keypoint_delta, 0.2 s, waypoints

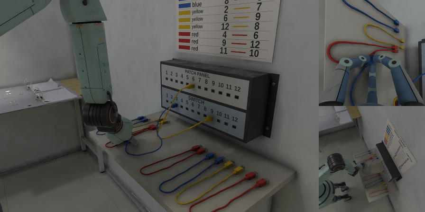R -124 396 768, 17 67 72, 92 -37 13, 12, tips 0 -14 146, 10 6 147, -14 10 147. Base. Camera 414, -1 34 94, 100 3 0

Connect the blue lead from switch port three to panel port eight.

R501503500504498500496501499t500497500i495497500m499499499 B500500500
